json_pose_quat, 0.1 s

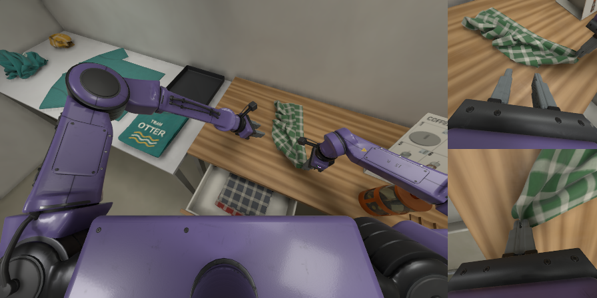R 354 -364 907, 0 0 -100, 90 -43 0, 2. L 498 -156 974, 22 -75 -62, -96 -28 0, 38. Base. Head 0 62. Camera 115 0 1521, 47 0 -88, 0 -100 0
{"right": {"position": [0.354, -0.364, 0.907], "rotation": [0.001, -0.847, -0.532, -0.001], "gripper": 0.002}, "left": {"position": [0.498, -0.156, 0.974], "rotation": [0.262, 0.720, -0.540, 0.349], "gripper": 0.038}, "base": [0.000, 0.000, 0.000], "head": [0.001, 1.083]}

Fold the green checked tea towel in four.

{"right": {"position": [0.354, -0.363, 0.911], "gripper": 0.001}}
